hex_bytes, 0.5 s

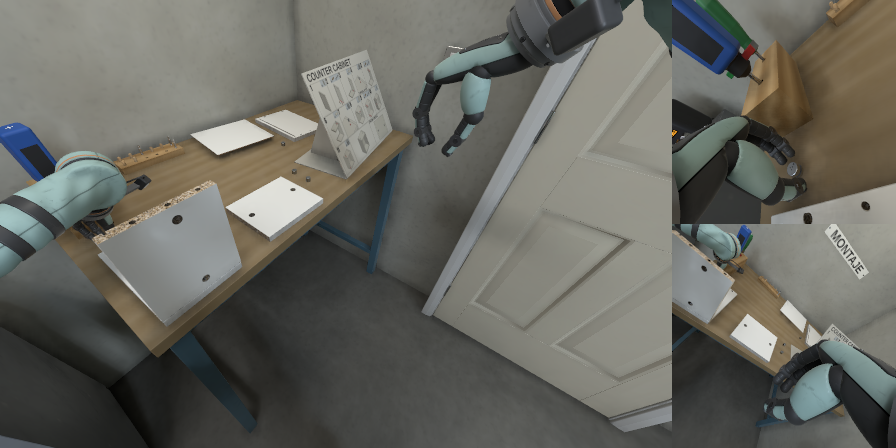R 128 135 298, 0 100 0, -62 0 78, 18, tips 12 24 105, 18 55 105, 4 55 106. L -473 421 389, -3 100 1, 97 3 -24, 25, tips 13 -20 104, 20 -58 105, 5 -59 105. Base. Head -14 32. Camera 439, 3 68 73, 100 -5 0

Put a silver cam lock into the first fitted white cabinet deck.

800800800800800800C7B8008008008008008008008008007F9800809800800800DDD8007C980080085480180085E801800800800800800
